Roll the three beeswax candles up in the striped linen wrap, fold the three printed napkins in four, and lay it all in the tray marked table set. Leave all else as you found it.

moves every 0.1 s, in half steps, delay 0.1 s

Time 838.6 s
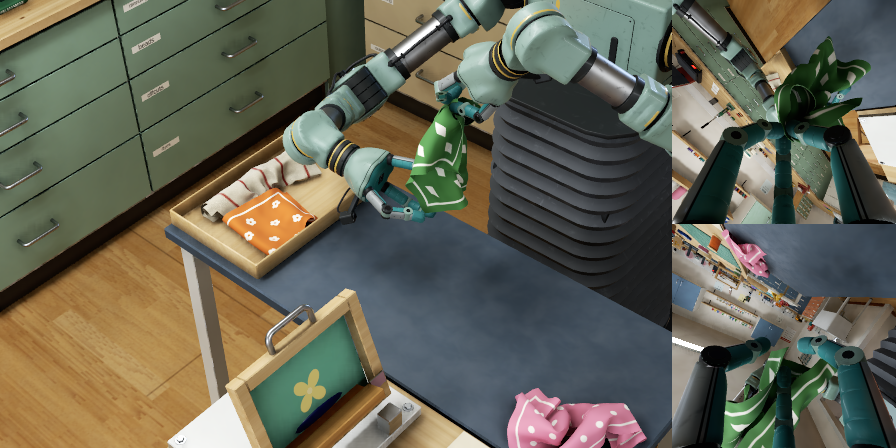C542 R521789583580521444557500582036t500474647i522513646m478513646e495798679 L531737585455574550550567445000t500511645i506496642m495496642e617731552

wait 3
Rt500503499i498498499m502499499
Rt500508497i491495497m508495497
Rt500503499i497498499m503498499
Rt500507498i491495497m508495497
Rt500497501i502501501m497502501
Rt500503499i496498499m503498499
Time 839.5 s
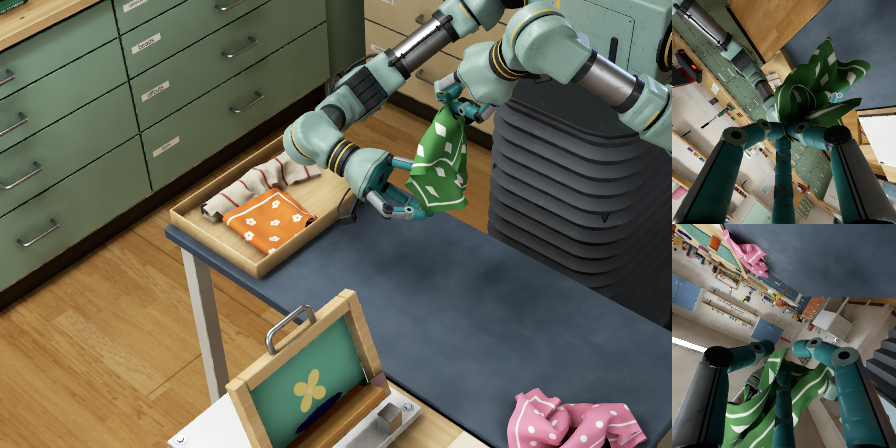C542 R521789582580521444557500582024t500479645i517510645m483510644e495798679 L531737585455574550550567445000t500511645i506496642m495496642e617731552

Rt500498502i504502503m497502503
Rt500503499i496498499m503498499
Rt500508497i489494495m510494495
Rt500499501i502501501m498501501
Rt500497502i503501502m497502502
Rt500501500i499499500m501500500
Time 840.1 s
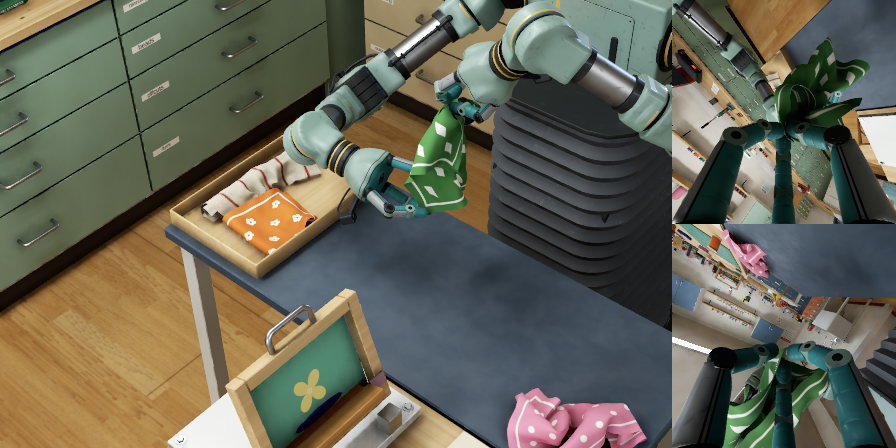C542 R521789582580521444557500582011t500485644i510506643m489506642e495798679 L531737585455574550550567445000t500511645i506496642m495496642e617731552

Rt500499500i501501501m498501501
Rt500504499i495497498m505497499
Rt500508496i490494494m510494495
Rt500514494i483491490m517490490
Rt500497502i503502502m497502502
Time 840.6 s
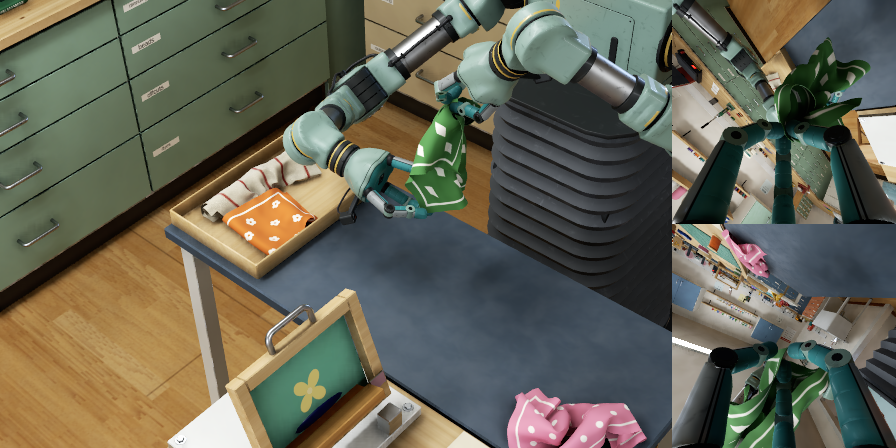C542 R521789582580521444557500582010t500485644i510505643m489506644e495798679 L531737585455574550550567445000t500511645i506496642m495496642e617731552

Rt500498502i501501502m499501502
Rt500504499i495497498m505497498
Rt500497502i507504503m494503503
Rt500497502i505503503m496502503
Rt500501500i499499500m501499500
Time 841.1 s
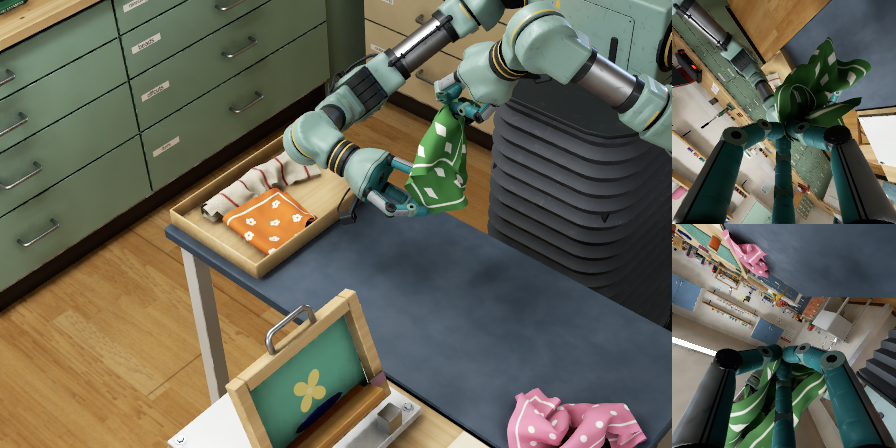C542 R521789582580521444557500582002t500489644i506504642m493504643e495798679 L531737585455574550550567445000t500511645i506496642m495496642e617731552

Rt500508496i489494494m511494494
Rt500498501i503502501m498501501
Rt500500501i500500501m501500500
Rt500506497i494496496m507496496
Rt500514493i484491490m516491490
